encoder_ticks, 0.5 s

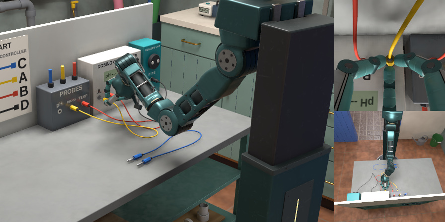R joints -7 34 90 -33 -96 -60, 690 22 82, 74 13 -66, 18 91 38, 11, tips 0 -14 152, 15 8 152, -9 5 150. Torso joints 619. Base. Camera -918 1075 849, 71 -59 -39, -62 -78 4
1967,2439,3077,1675,951,1369,11,0,-14,152,15,8,152,-9,5,150,619,0,0,2048

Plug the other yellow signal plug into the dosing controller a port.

1966,2457,3036,1675,973,1385,0,0,-10,151,10,5,149,-9,5,150,619,0,0,2048
